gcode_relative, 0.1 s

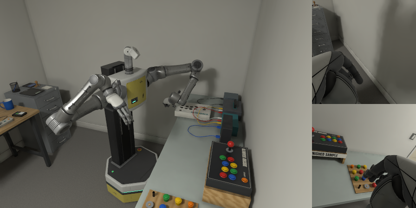R 381 -381 333, 18 18 -97, 94 -33 12, 104, tips 9 -10 133, 25 112 135, 7 113 135, -11 113 131. L 214 347 32, -1 54 -84, 100 7 4, 30, tips 14 -19 122, 16 -82 124, 7 -47 80, -11 -43 71. Base. Camera 1081 -1024 904, -53 71 -47, 80 60 -1

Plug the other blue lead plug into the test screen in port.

T2 G91 G1 X1.5 Y0.2 Z-3.9 A1.5 B-1.0 C-2.2 S27.1
T2 M100 (thumb) 0.1 -1.2 0.1
T2 M100 (index) 0.1 1.2 0.2
